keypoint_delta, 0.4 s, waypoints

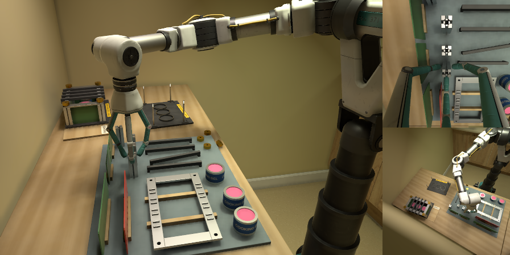R -168 444 713, 0 100 0, 95 0 -32, 34, tips 0 -23 199, 21 12 199, -20 12 200. Base. Camera 521, 0 44 90, 100 -1 0

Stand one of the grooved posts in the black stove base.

R500505500520499492478500507t500508500i494497500m506496500 B500500500
